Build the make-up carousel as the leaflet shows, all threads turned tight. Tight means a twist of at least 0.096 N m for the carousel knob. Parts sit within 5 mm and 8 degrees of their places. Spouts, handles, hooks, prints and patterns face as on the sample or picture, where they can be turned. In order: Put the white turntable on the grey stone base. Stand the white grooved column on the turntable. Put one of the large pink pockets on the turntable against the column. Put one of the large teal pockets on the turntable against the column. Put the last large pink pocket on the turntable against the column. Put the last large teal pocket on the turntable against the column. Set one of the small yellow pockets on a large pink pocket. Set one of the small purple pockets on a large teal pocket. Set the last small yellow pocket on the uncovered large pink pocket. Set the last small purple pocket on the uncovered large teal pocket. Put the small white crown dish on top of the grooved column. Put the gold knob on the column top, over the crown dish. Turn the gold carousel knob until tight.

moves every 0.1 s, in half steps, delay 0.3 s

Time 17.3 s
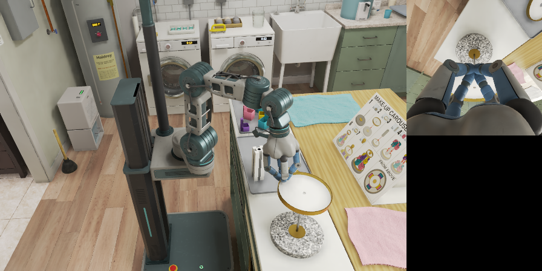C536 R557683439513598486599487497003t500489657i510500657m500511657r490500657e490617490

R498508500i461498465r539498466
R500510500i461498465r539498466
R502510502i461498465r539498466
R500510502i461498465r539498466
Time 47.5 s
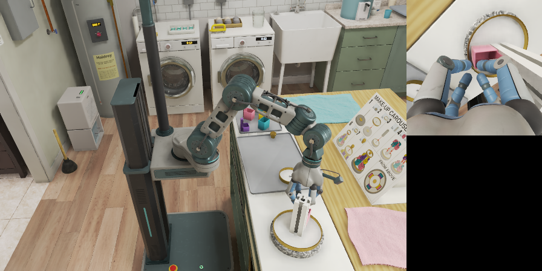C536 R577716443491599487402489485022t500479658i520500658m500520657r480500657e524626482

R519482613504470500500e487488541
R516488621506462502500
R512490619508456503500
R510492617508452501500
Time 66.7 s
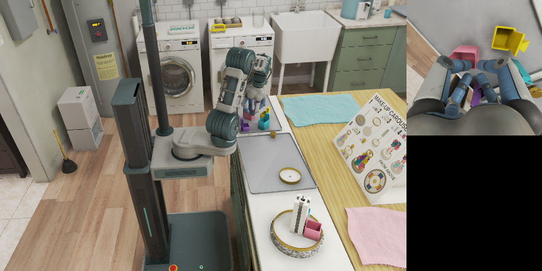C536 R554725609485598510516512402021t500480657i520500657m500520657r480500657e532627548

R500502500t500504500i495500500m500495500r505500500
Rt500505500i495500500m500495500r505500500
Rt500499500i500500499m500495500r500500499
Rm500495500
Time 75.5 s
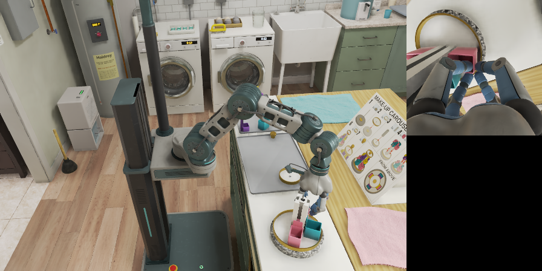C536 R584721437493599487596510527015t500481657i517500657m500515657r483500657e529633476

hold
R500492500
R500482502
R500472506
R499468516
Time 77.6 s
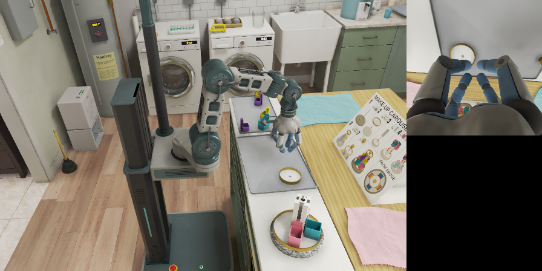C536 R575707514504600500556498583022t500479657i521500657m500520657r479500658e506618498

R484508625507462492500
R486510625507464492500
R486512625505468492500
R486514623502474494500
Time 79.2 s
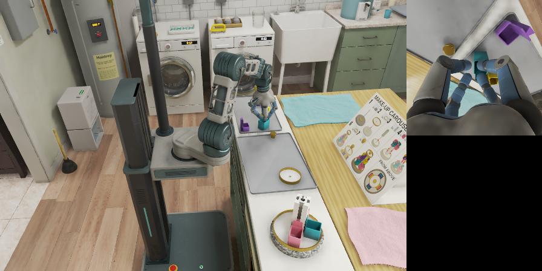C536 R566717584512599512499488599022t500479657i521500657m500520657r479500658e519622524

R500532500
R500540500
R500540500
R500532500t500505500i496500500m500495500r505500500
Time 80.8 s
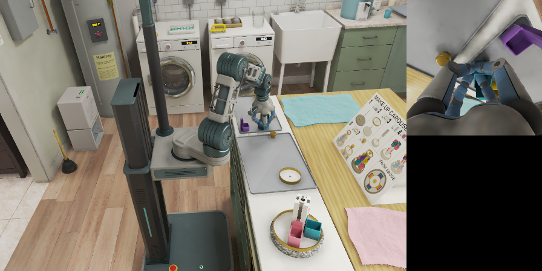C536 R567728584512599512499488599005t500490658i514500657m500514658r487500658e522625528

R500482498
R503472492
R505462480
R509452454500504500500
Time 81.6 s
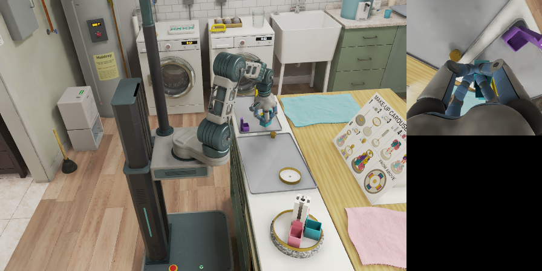C536 R568718577512599512501488599003t500491657i512500657m500513658r489500658e519622522

R506454380498526504500
R504456380498530504500
R502458380498534502500
R498458378498536502500
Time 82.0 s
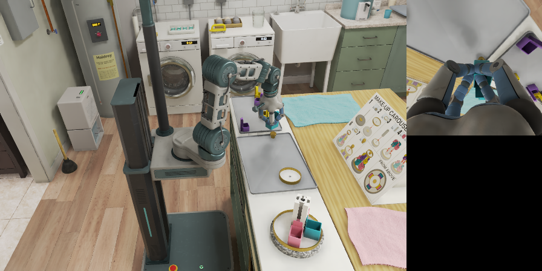C536 R570707553513599511514487598003t500491657i511500657m500513658r489500658e509618507

R494460377498538502500
R492464379498540502500
R490464379498540502500i484500491m499481490r520500488
R488466379498540502500
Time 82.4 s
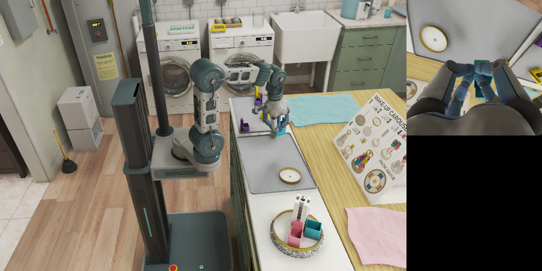C536 R570698527514599507539488591003t500491657i511500657m500513658r489500658e498617497

R486466379498540500500
R482468379498540500500e469500484
R478468378498538500500
R474472378498536498500
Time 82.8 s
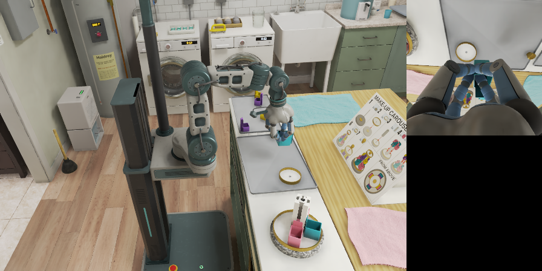C536 R567690500514599502564490576003t500491657i512500657m500513658r489500658e488617492

R474474378498534498500
R470476378498532498500
R468476378498528498500
R466480380498524498500m499481489
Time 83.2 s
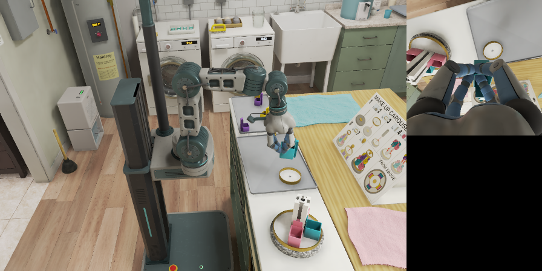C536 R562684474515599498583489555003t500491657i512500657m500513658r489500658e482617490

R466486382498518500500m499481489
R471492392498514500500m499481489
R480500409498508500500m499481489
R490506437498504500500m499481489
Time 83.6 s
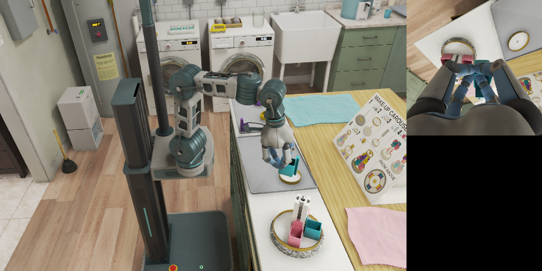C536 R555679447515599494592488538003t500491657i512500657m500513658r489500658e482617486

R498510462m499481490
R505510480m498481490
R507508490m498481490
R504504496m498481489
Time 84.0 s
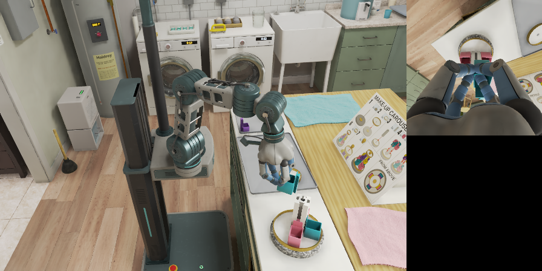C536 R551679430515599493594488533003t500491657i512500657m500513658r489500658e485619479

Rm498481489r521500488
Rm498481489
Rm498481489
R500500500500500498500m498481489
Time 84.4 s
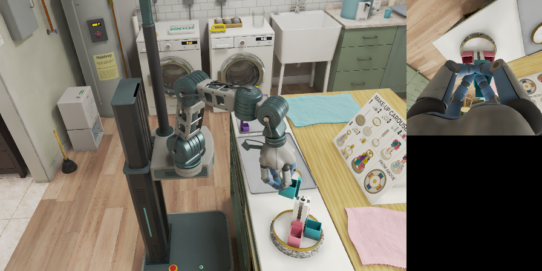C536 R552681428515599493594489533003t500491657i512500657m500513658r489500658e487619478

R500502500500500496500m498481489
R500506498501498492500m498481489
R502508500m498481489
R500508500m498481489
R502508500m498481489r521500487
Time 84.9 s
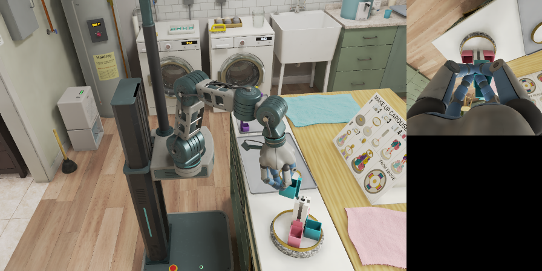C536 R552681428516598493594487533003t500491657i512500657m500513658r489500658e486619478

R500510500m498481489
R500512500m498481489
R500516500m498481489
R500522502500502500500m498481489
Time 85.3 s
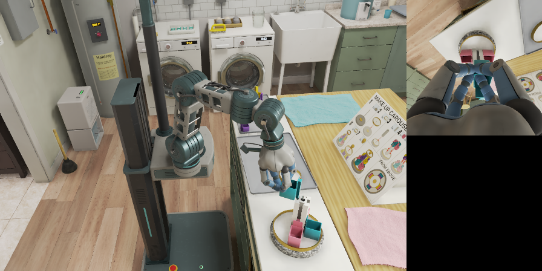C536 R553683428519598493593485534003t500491657i512500657m500513658r489500658e485619478

R500530504500506500500m498481489e494502498
R505540512500518500500m498481489
R507550520500534500500m498481489
R512554529498542500500m497481489
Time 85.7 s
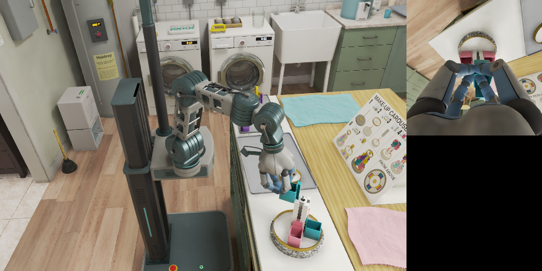C536 R552686428519598493593485533003t500491657i512500657m500513658r489500658e485619478

R514556529498544500500m497481489
R514554527500546500500m497481489
R518552525500546500500m497481489
R523548524500546500500m497481489
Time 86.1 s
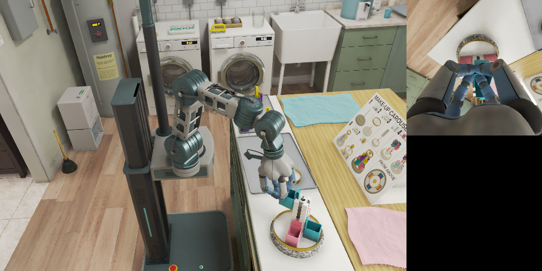C536 R554697432517598489598485513003t500491657i512500657m500513658r489500658e485619480

R525548524500548500500m497481489
R525546522500550500500m497481489
R527542518500550500500m497481489
R531536514500550500500m497481489
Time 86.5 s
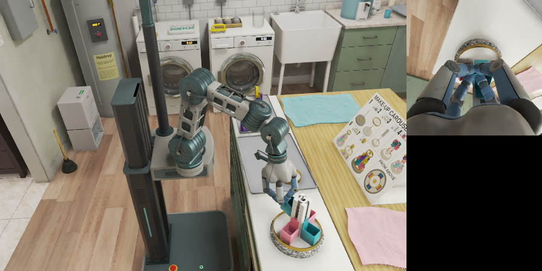C536 R558708437512598484597485479003t500491657i512500657m500513658r489500658e491619481

R531532512500550500500m497481489
R529526510500546500500m497481489
R524518508498538500500m497481489
R518510503500526500500m497481489
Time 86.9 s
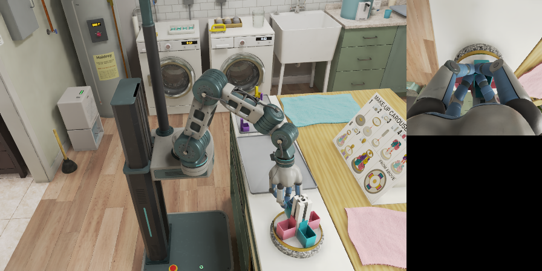C536 R563717441505598481582485445003t500491657i512500657m500513658r489500658e502621481

R510504503500516500500t500508496i488500494m497486492r516500491
R504500500t500503499i496500498m499495498r506500497
Rt500499500i501500500m500501500r499500500
Rt500497500i503500500m500503500r497500500
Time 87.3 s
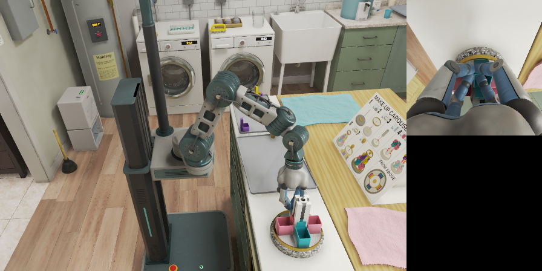C536 R568721442499598480563485424002t500491657i512500657m500513658r489500658e512623482

Rt500495499i505500499m500505499r495500499
Rt500491500i509500500m500508499r493500499
Rm500506499
Rt500495501i503500501m500503500
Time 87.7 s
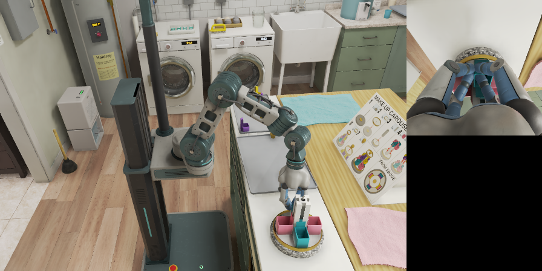C536 R569722442499598480561485422007t500489657i514500657m500515659r486500658e513624482

Rm500499500
Rm500499500
hold
hold
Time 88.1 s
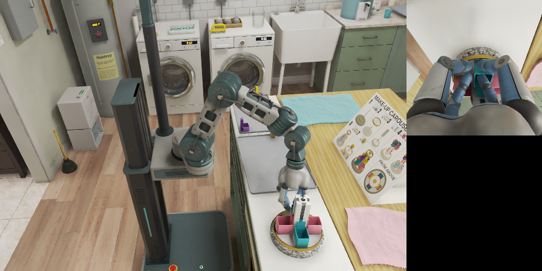C536 R569722442499598480561485422022t500480657i521500658m500521658r480500657e513624482

R500494500
R500486502
R501474508
R501468518
R501466542500498500500e479492515
R502470558500496500500
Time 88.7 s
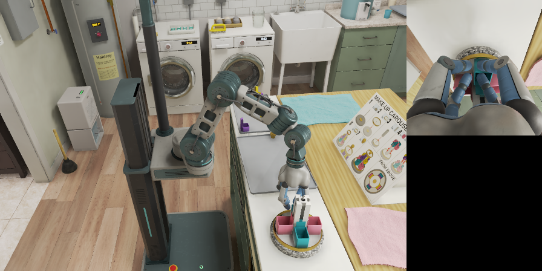C536 R569719443499598480561485422022t500480657i521500658m500521657r480500657e512623482

R501482542e485500509
R503496516e490512493
R500500500e493518488
Re493520490
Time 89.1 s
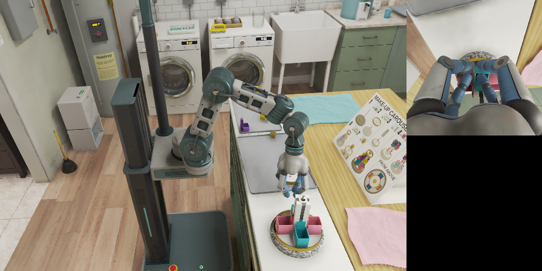C536 R569713452500598480562484423022t500480657i520500658m500521657r480500657e508621485

Re490520493
Re492524495
Re492528497
Re496530500
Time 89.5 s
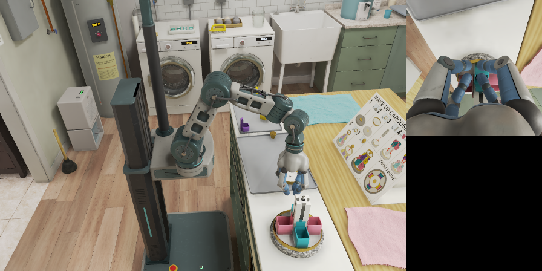C536 R569712453499598480562485423022t500480657i520500658m500521657r480500657e506624484

Re498530504
Re497536508
Re497552510
Re501546510
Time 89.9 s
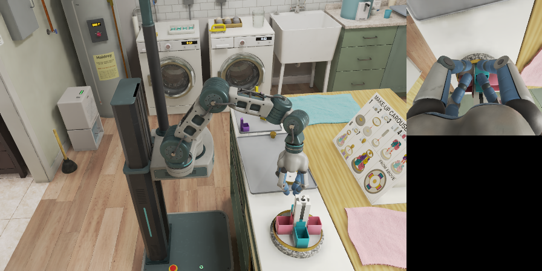C536 R569712453499598480562485423022t500480657i520500658m500521657r480500657e504630483

Re501538510
R502502500e505538510
Re511540511
Re515536509
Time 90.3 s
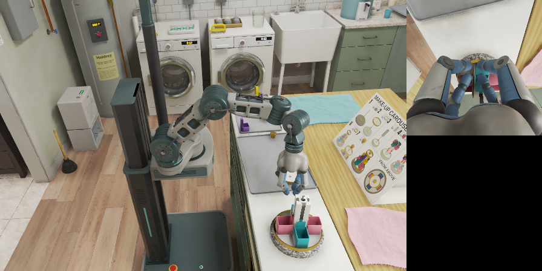C536 R569712453499598480562485423022t500480657i520500658m500521657r480500657e504638485

Re518532507
Re522530505
Re524528504
Re532534504
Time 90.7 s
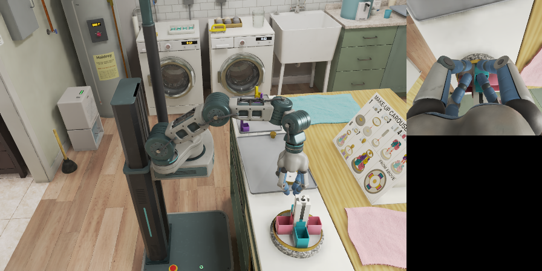C536 R570712453499598480562485423022t500480657i520500658m500521657r480500657e506646487

Re532528502
R501498516500498502500t500491500i508500500m500508500r492500500
R502492558500490504500t500479500i520500500m500520500r480500500
R505482603502482504500t500476500i525500500m500524500r476500500e485466547
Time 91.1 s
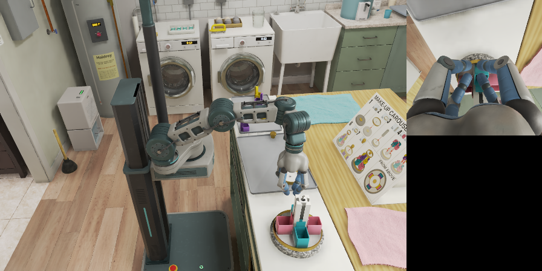C536 R570712453500598480562485423022t500480657i520500658m500521657r480500657e510652488

R506482623502476506500e487462553
R504486623503470508500r490500500
R506492621503464508500
R506492623505460508500t500499500i501500500
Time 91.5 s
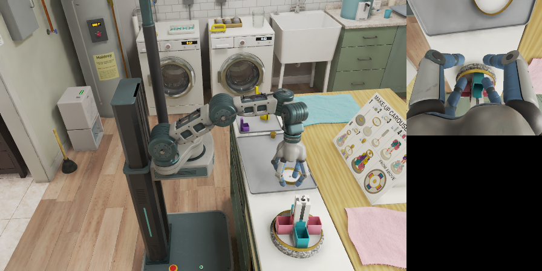C536 R570710468499598481570487429063t500458658i540500658m500540658r460500657e510651494

R504492623505458508500m500501500
R506494621505454508500
R506496621507450509500
R506498619507448508500
